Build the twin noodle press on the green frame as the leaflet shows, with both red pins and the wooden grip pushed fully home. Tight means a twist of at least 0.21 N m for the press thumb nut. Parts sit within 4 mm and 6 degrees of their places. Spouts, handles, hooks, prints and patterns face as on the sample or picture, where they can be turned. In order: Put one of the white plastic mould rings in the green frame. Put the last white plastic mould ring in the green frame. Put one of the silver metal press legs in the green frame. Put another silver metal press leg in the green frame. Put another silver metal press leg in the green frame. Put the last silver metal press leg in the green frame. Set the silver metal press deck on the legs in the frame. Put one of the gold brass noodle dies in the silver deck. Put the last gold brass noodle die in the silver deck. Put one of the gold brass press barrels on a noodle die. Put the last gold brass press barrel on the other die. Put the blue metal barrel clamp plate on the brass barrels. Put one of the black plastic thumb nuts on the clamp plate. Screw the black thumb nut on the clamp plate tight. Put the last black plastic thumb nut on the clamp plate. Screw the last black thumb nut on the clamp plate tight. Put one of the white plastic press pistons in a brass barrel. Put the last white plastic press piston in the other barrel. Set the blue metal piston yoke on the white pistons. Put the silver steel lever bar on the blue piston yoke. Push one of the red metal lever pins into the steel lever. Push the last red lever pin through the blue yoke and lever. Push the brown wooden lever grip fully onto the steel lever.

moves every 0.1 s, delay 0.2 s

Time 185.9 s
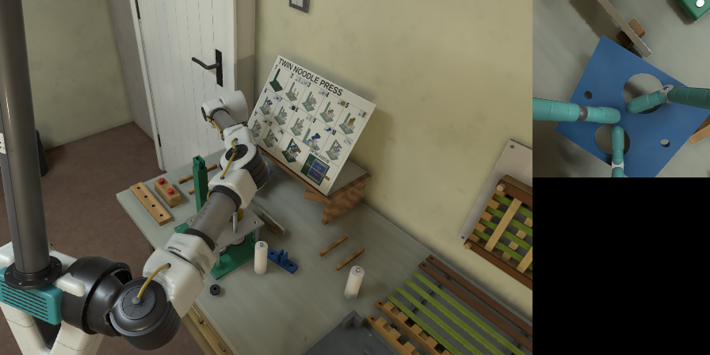C539 R498722516519597488417523551016t500492661i517504666m483505666e496641432

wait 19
R497488498501501500500e496495501
R494477496501502500500e496489500
R484464491501504501500e498480496
R473458484501506501500e501475493
R459464477501507501500e505473488
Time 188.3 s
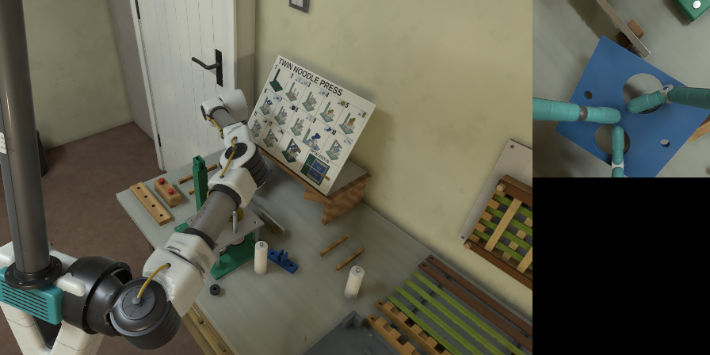C539 R497720516519597488417522552016t500492661i517504666m483505666e496639432

R449473471501507501500e505475489
R443485469500507501500e501480492
R439492471500507501500
R438496482500508501500
R439498497501509501500
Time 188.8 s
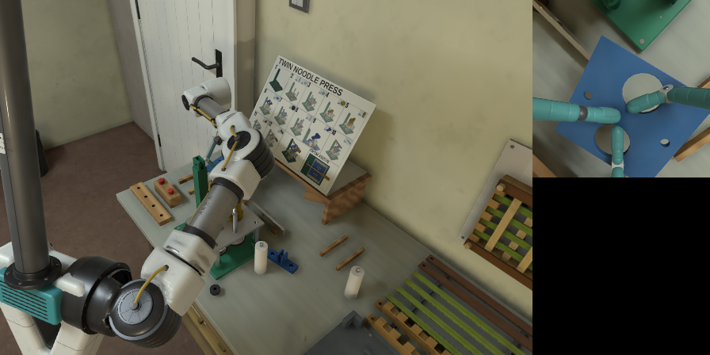C539 R479707505517598488423521560016t500492661i517504666m483505666e498626427

R452499522501508501500
R468504542501508501500e443526533
R482518549500507501500e438538533
R490533543501507501500e444545530
R495546527501507501500e464544520
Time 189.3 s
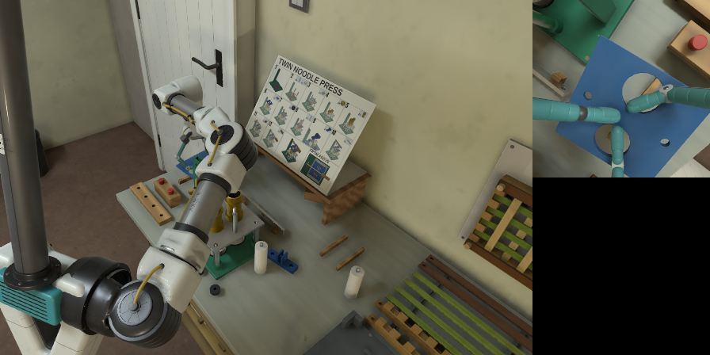C539 R459708510514598487430519569016t500492661i517504666m483505666e481631435

R499551513e483538512
R500544503501504500500
R500531500
R499516499
R499507498
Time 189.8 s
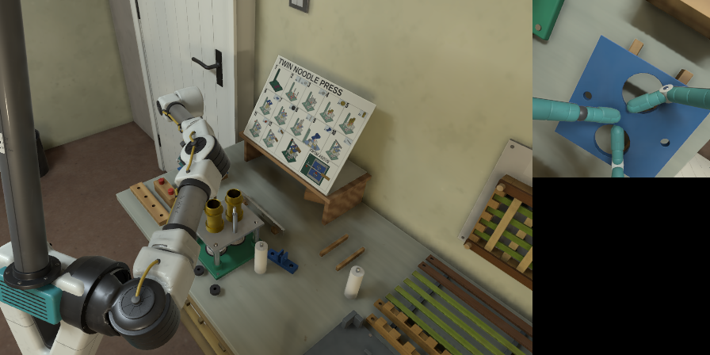C539 R457726519512598486436519574016t500492661i517504666m483505666e472644440

R499501498501500500500
hold
hold
hold
Rt500499500i487497493m513497493
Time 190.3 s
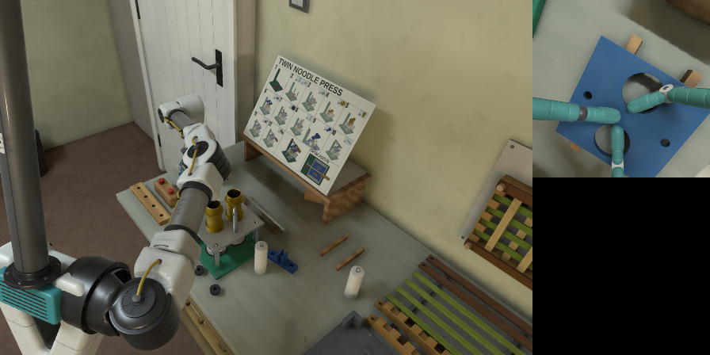C539 R457730519512598487436518575016t500492661i517504666m483505666e473645440

Rt500495502i492500496m508500496
Rt500489505i499504500m501504500
R499498499t500487505i503507501m497506501
Rt500491503i504507501m497506501
Rt500496502i504505501m497504501
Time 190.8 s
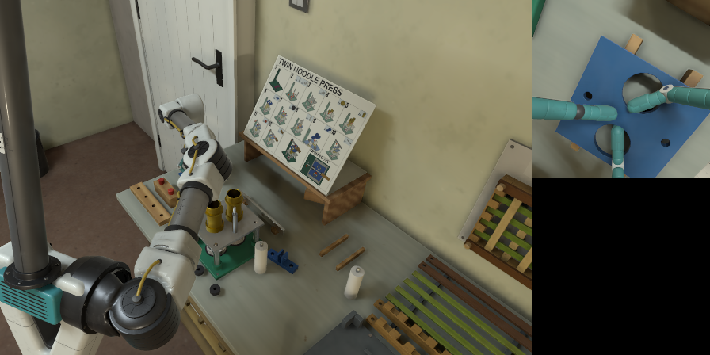C539 R457730519512598487436518575021t500486664i517505666m483506666e473645440

Ri501502501
Ri500500501
Ri499499500
Rt500499500
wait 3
Rt500499501
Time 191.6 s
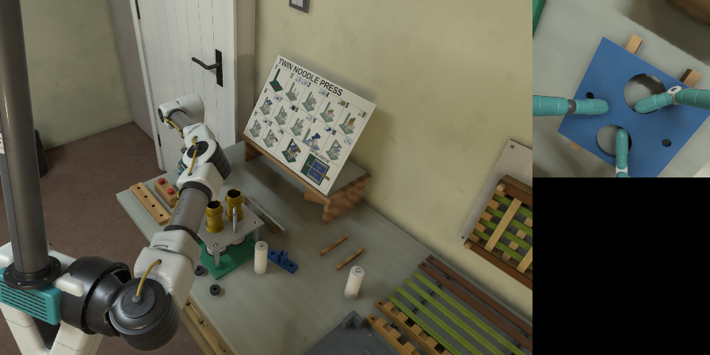C539 R456729519512598487436518575034t500477667i520512668m480512667e473645440

R499499498
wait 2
R500491498
R501481497502500501500
R507469491506500504500
R511462484510500508500e557465475
R514464481511500509500m500499500e561466470
R510471482509500509500t500501500e549475472
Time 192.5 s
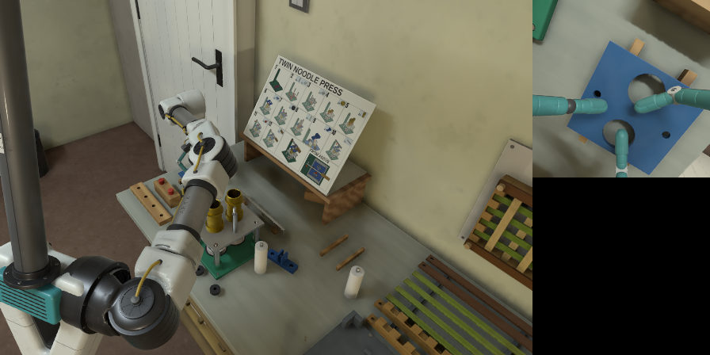C539 R458722518508599492436511576035t500476668i520512668m480512667e483638436

R505483488506500506500
hold
hold
hold
hold
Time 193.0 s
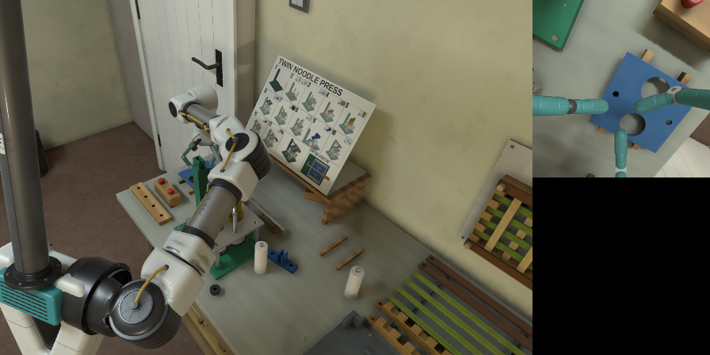C539 R461715514500600501435499576034t500477668i520512668m480511667e497630429

hold
hold
hold
R499499500
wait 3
Rt500499500
Rt500491510i507504510m493504510
Rt500468525i526515526m474515526
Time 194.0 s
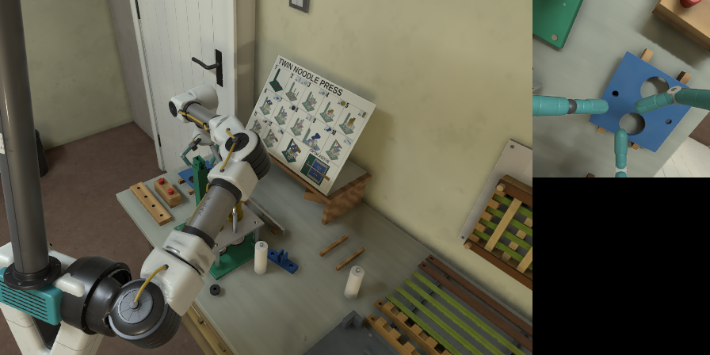C539 R461714514500600501435500576034t500477668i520512668m480511667e497631429

Rt500445529i548527530m453528530
Rt500447518i551529518m450529518
Rt500470505i531518504
Rt500485499i513507499m487508499
Ri503502499
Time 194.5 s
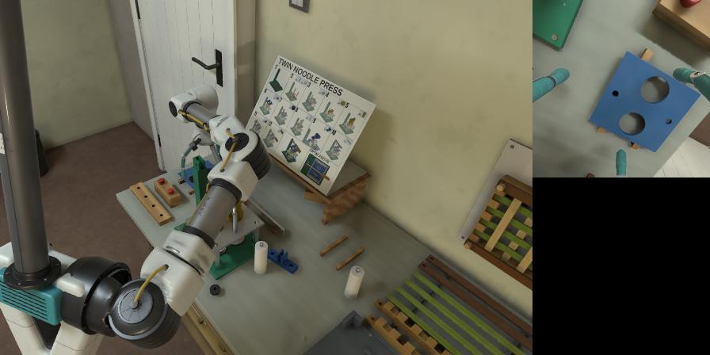C539 R461715514500600501435500576164t500413701i577545701m423544700e497631429

hold
Rt500500499i499500499m500499499
Rt500509502
Rt500515504i498499499m502499499
Rt500515504i496498500m504498500
Rt500515503i495497501m505498501
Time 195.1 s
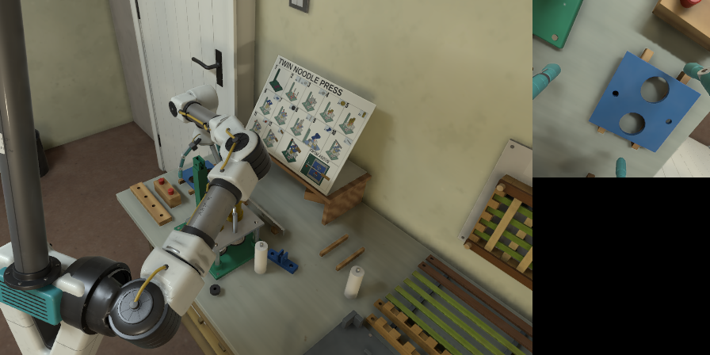C539 R461714514500600501435500576171t500413702i582547699m418547699e497630429

Rt500512502i496497501m505497501
Rt500509501
Rt500507500
Rt500506500
Rt500505499
